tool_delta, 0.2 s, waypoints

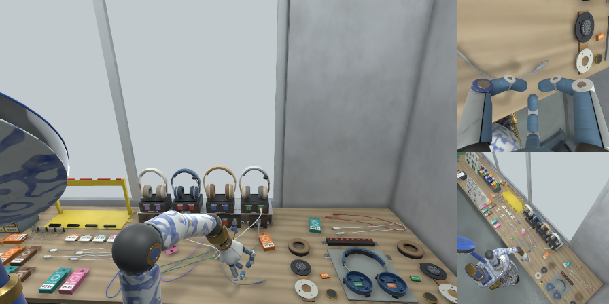R 31 709 693, 44 89 12, 66 -23 -72, 20, tips 0 -19 133, 16 9 132, -16 9 133. Base. Camera 784, -1 33 94, 100 4 0

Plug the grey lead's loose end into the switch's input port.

R493501512500499500500t500500500i500500500m500500500
